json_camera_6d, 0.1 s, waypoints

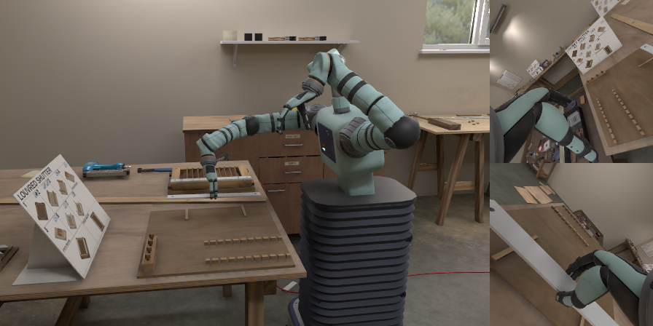R -123 123 1610, 0 96 28, 12 28 -95, 29, tips 12 18 105, 20 59 106, 5 59 105. L 144 -102 1223, 1 96 28, 89 -13 43, 81, tips 13 10 103, 18 -89 104, 3 -90 105. Base. Camera 1441, 0 -96 -28
{"right": {"position": [-0.123, 0.123, 1.610], "rotation": [0.992, -0.036, 0.117, 0.122, 0.279, -0.952], "gripper": 0.029, "thumb": [0.012, 0.018, 0.105], "index": [0.020, 0.059, 0.106], "middle": [0.005, 0.059, 0.105]}, "left": {"position": [0.144, -0.102, 1.223], "rotation": [-0.449, -0.248, 0.858, 0.893, -0.133, 0.429], "gripper": 0.081, "thumb": [0.013, 0.010, 0.103], "index": [0.018, -0.089, 0.104], "middle": [0.003, -0.090, 0.105]}, "base": [0.000, 0.000, 0.000]}

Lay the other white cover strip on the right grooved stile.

{"right": {"position": [-0.123, 0.089, 1.610], "rotation": [0.991, -0.043, 0.128, 0.135, 0.277, -0.951], "gripper": 0.015, "thumb": [0.014, 0.032, 0.101], "index": [0.019, 0.050, 0.104], "middle": [0.005, 0.053, 0.103]}, "left": {"position": [0.144, -0.102, 1.223], "rotation": [-0.449, -0.247, 0.858, 0.893, -0.132, 0.430], "gripper": 0.081, "thumb": [0.013, 0.010, 0.103], "index": [0.018, -0.089, 0.104], "middle": [0.003, -0.090, 0.105]}, "base": [0.000, 0.000, 0.000]}
